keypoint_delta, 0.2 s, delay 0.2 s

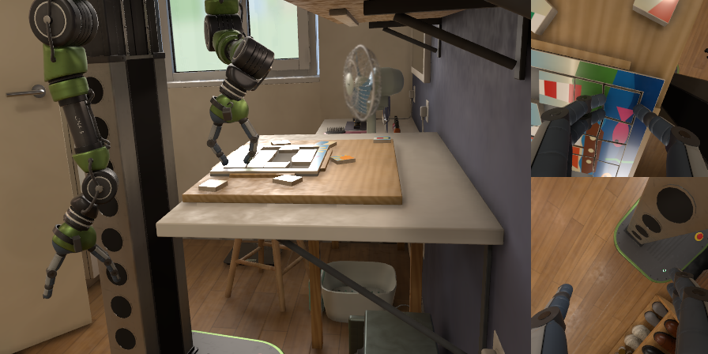R -441 497 1069, -4 99 12, 88 -3 47, 126, tips 0 -75 146, 12 74 147, -12 74 147. L -84 255 1197, 7 100 -1, -99 7 8, 37, tips 0 27 145, 12 -26 146, -12 -26 146. Base. Camera 1166, -1 25 97, 100 5 0

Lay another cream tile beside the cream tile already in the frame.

R500500500i500500500m500500500 L499491498495500500504499499t500501500i500498500m500499500 B500500500
